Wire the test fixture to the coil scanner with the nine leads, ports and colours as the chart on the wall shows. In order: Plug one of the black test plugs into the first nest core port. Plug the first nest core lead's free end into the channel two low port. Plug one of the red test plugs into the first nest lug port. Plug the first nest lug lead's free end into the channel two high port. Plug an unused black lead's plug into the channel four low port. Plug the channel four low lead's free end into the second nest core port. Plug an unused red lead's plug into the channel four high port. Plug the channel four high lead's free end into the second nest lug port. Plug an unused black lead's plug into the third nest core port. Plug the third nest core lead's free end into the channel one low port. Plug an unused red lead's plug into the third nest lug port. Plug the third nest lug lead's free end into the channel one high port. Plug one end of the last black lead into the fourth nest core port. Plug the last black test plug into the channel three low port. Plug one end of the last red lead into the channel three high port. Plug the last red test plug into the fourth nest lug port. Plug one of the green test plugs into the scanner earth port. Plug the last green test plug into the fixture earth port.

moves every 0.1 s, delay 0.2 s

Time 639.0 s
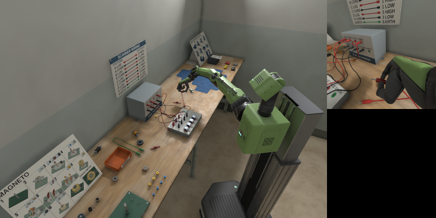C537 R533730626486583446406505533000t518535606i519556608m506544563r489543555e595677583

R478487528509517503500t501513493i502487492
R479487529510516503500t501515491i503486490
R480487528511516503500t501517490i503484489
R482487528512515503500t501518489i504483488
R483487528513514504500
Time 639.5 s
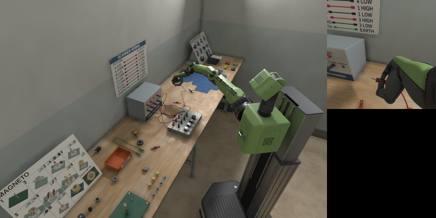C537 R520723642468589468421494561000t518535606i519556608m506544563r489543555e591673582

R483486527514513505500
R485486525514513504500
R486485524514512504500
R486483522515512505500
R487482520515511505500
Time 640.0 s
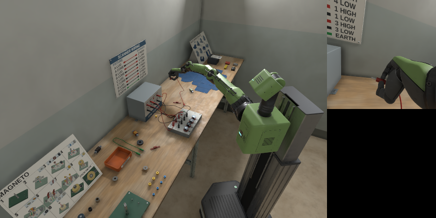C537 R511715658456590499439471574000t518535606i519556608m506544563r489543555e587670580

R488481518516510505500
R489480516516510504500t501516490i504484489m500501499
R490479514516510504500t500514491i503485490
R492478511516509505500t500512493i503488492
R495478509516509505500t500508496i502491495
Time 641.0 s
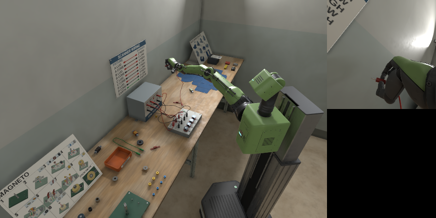C537 R503691674455562564474422557001t518535606i519556608m506545562r489543555e581665577

R512483502515511502500
R516486501514512502500
R518486498514513501500
R520484495513514501500
R520481492512515501500t500510495i501490494
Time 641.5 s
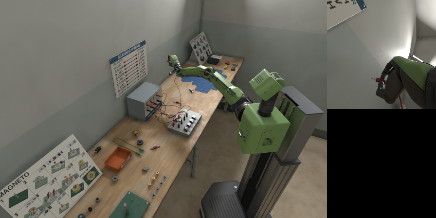C537 R511681676469539587488408537001t518535606i519556608m506545562r489543555e581665577

R519475488511516501500t500512493i502488492
R517469484509516501500t501514492i503486491
R515462482506516501500t501516491i503485490
R514458481503514502500t501517490i504483488
R512460483501511502500t501518489
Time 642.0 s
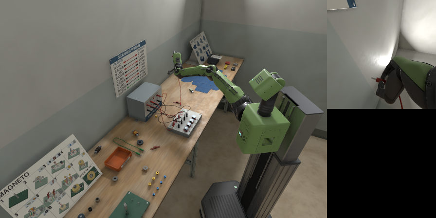C537 R521666669496522597498403522000t518535606i519556608m506545562r489543555e584660578

R510466486500508501500
R508475490499506501500t501516491i504484489
R506483494499504501500t501512494i503488492
R503491497500502500500t500507496i502491495
hold
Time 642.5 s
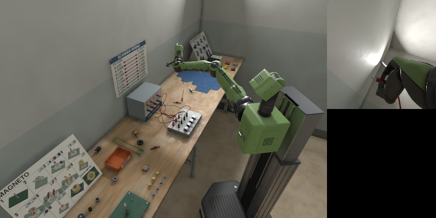C537 R527650663510523597504403523000t518535606i519556608m506545562r489543555e588654578

Rt500508496
hold
hold
hold
R500499500
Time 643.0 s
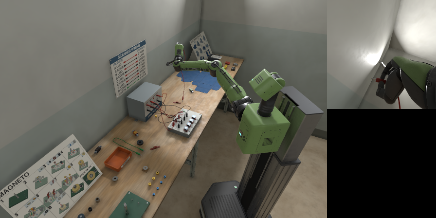C537 R527649662510523597504403522001t518534606i519555608m506545562r489543555e588654578

R500495500e500496500
R500489499e500489500
R501482499e500482500
R501476499e500478500
R500472499e501477500
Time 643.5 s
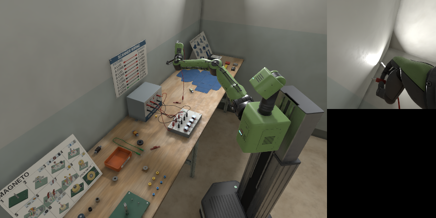C537 R527644663510523597504403522001t518534606i519555608m506545562r489543555e588649578

R500476500e500479500
R500481500e500480500
R500481500e500479500
R500477499e500478500
R500477499e500479500
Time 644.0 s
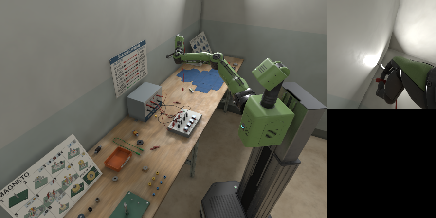C537 R527632663510523597504403522001t518534606i520555608m506545562r489543555e588638578

R500479499e500480500
R500481500e500480500
R500484500e499481500
R500490499e499486500
hold
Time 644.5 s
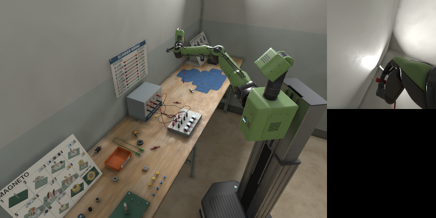C537 R527621663510523597504403522001t518534606i520555608m506545562r489543555e588626578

hold
hold
hold
hold
hold
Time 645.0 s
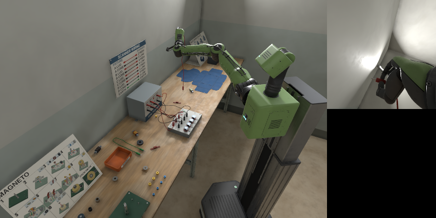C537 R527620662510523597504403522001t518534606i520555608m506545562r489543555e588625578

hold
hold
hold
hold
hold
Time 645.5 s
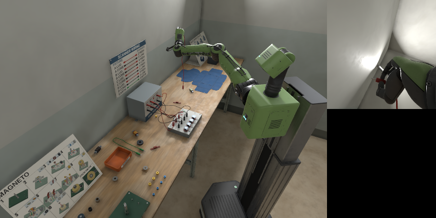C537 R527620662510523597504403522001t518534606i520555608m506545562r489543555e588625578

hold
hold
hold
hold
hold
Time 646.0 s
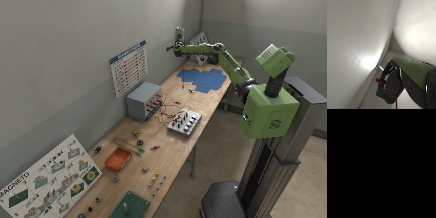C537 R527620662510523597504403522001t518534606i520555608m506545562r489543555e588625578

hold
hold
hold
hold
hold
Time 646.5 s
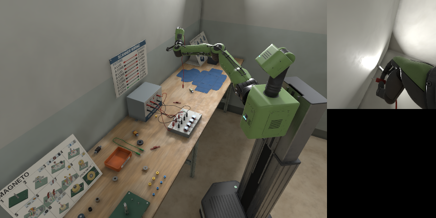C537 R527620662510523597504403522001t518534606i520555608m506545562r489543555e588625578

hold
hold
hold
hold
hold
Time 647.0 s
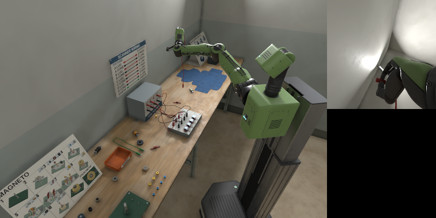C537 R527620662510523597504403522001t518534606i520555608m506545562r489543555e588625578

hold
hold
hold
hold
hold
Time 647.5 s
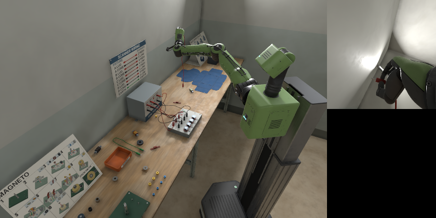C537 R527620662510523597504403522001t518534606i520555608m506545562r489543555e588625578

hold
hold
hold
hold
hold
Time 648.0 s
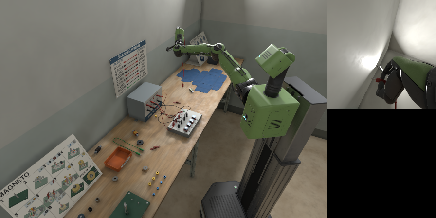C537 R527620662510523597504403522001t518534606i520555608m506545562r489543555e588625578

hold
hold
hold
hold
hold
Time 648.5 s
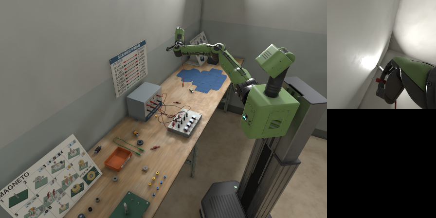C537 R527620662510523597504403522001t518534606i520555608m506545562r489543555e588625578

hold
hold
hold
hold
hold
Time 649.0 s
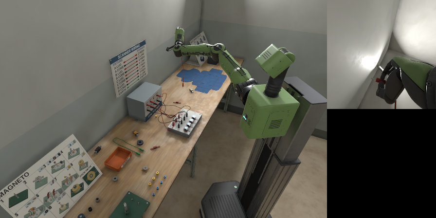C537 R527620662510523597504403522001t518534606i520555608m506545562r489543555e588625578

hold
hold
hold
hold
hold
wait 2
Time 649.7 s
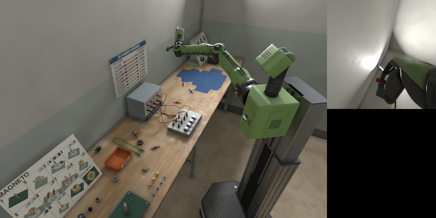C537 R527620662510523597504403522001t518534606i520555608m506545562r489543555e588625578

hold
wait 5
Rt502509496i501492495
hold
hold
hold
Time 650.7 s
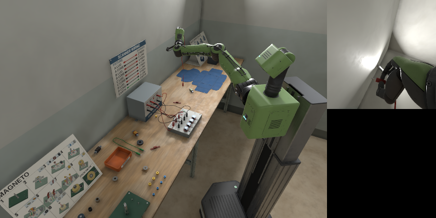C537 R527620662510523597504403522001t518535606i519555608m506545562r489543555e588625578

hold
hold
hold
hold
hold
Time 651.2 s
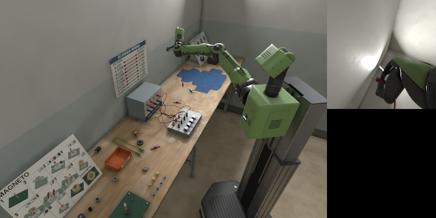C537 R527620662510523597504403522001t519535606i519555608m506545562r489543555e588625578

hold
hold
hold
hold
hold
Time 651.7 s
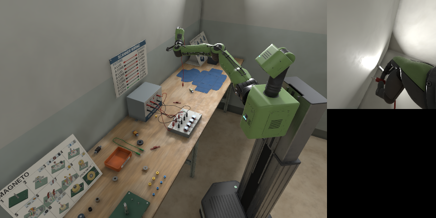C537 R527620662510523597504403522001t519535606i519555608m506545562r489543555e588625578

hold
Rt499508496
hold
hold
hold
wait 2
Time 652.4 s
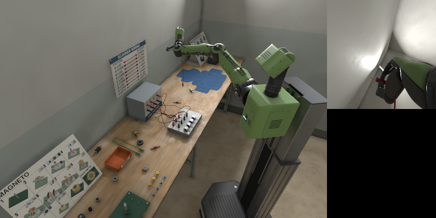C537 R527620662510523597504403522001t518535606i519555608m506545562r489543555e588625578

hold
hold
hold
hold
hold
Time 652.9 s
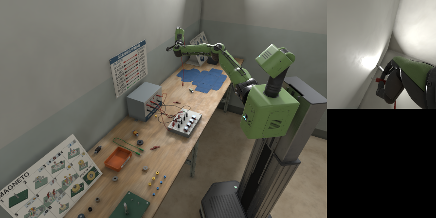C537 R527620662510523597504403522001t518535606i519555608m506545562r489543555e588625578

hold
hold
hold
hold
hold
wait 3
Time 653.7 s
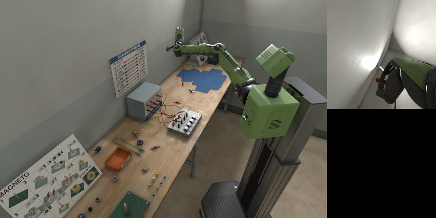C537 R527620662510523597504403522001t518535606i519555608m506545562r489543555e588625578

hold
hold
hold
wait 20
R496502502500498499500
R493506504501496499500
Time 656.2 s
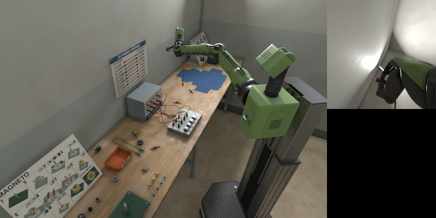C537 R527620662510523597504403522001t518535606i519555608m506545562r489543555e588625578

R491507505501495499500
R490507504501495498500
R491507504501495498500
R491507504501495498500
R491507504500495498500
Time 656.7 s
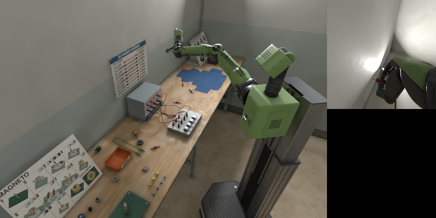C537 R523623665504521598500402521001t518535606i519555608m506545562r489543555e586626577

R491508503500495498500
R492509503500495498500
R492509503500495499500
R492509503500495499500
R492510502500495498500
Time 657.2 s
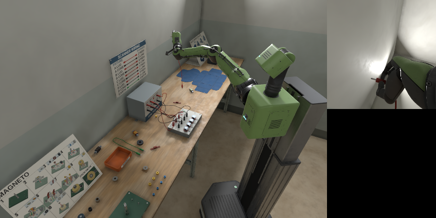C537 R518628667496521598495402520001t518535606i519555608m506545562r489543555e583628577

R492511501500496498500
R493511501499496499500
R493512500499496500500
R494512499499496500500
R494512498498496500500
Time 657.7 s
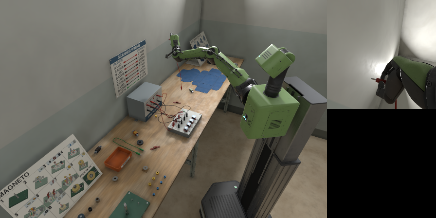C537 R513634668488521597491403520001t518535606i519555608m506545562r489543555e581630576

R495513497497496500500
R495516494495496501500
R494520490494496503500
R493523485491495504500
R492525481489494506500
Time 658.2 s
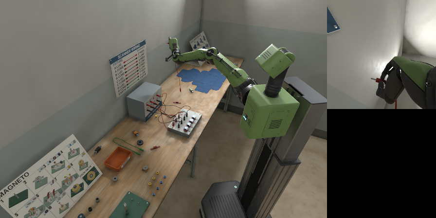C537 R510642666481527594491404526001t518535606i519555608m506545562r489543555e581631577

R492526477487493508500
R493527473485493509500t501508496i501490493
R493526469485493509500
R493524467485494510500t502511495i503489492
R494523465485495511500t502513494i503487491
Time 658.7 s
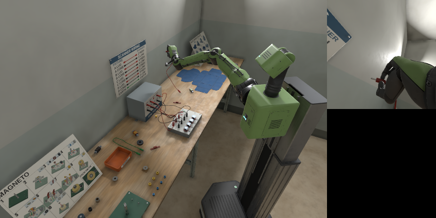C537 R505657653465544583499412547001t518535606i519555608m506545562r489543555e590634581

R495523464485495511500t501514493i503486490
R495523462485496511500t502516491i504484488
R496522460485497511500t502518490i504483487
R497521457484499510500
R497521456484500510500
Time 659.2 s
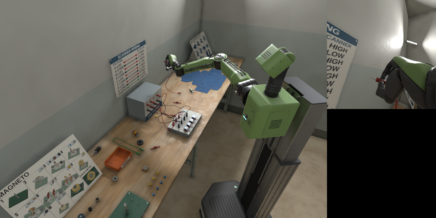C537 R502670632449557564511430570000t519535606i519555608m506545562r489543555e597649584

R497520456484501509500
R498520456483502508500
R498521455482503507500
R498522457482503505500
R498524459482504503500
